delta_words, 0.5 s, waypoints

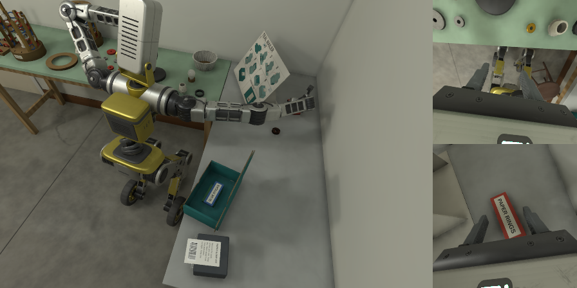R 511 862 982, 12 67 73, 99 0 -16, 72. L -321 705 1040, 0 100 0, 93 0 -38, 63. Base. Camera 907, 6 79 61, 100 -7 0

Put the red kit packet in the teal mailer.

R right 2 down 27 away 12 tipaway 0 L right 0 B500500500
